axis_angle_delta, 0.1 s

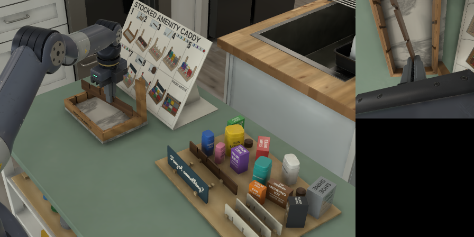R 620 354 101, -1 4 -100, 98 21 0, 3. Base. Camera -34 -794 963, 51 63 -59, 78 -62 0

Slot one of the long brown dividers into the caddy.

position: -0.1 1.9 -1.1; rotation: 0.03 -0.03 -1.00 9.5; gripper: 0.0
base: 0.0 0.0 0.0
